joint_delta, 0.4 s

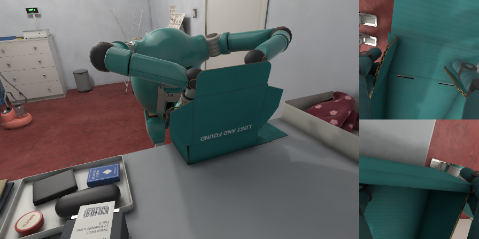R joints 122 48 -93 89 -72 91 46, 491 -118 818, -24 -19 -95, -92 -28 29, 118, tips 0 -69 144, 12 65 147, -12 66 146. L joints 114 69 -82 107 -84 82 74, 502 183 831, 0 1 -100, 98 18 0, 102, tips 0 58 149, 12 -61 150, -12 -62 149. Torso joints 362. Base. Camera 1148 -337 1238, -84 29 -46, 34 94 -4

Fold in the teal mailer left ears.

R484479492460513516473508t500488497i500501500m500500500 L512393507405496516445522t500515495i500493497m500490496 B500500500
